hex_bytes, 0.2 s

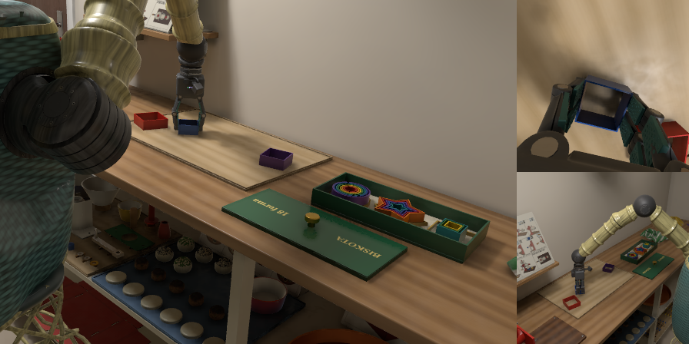R -167 492 1575, 0 100 0, -99 0 -13, 59. Base. Camera 533, 3 37 93, 100 -9 0

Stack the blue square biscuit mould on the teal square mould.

8048076EE80080080085A800800800
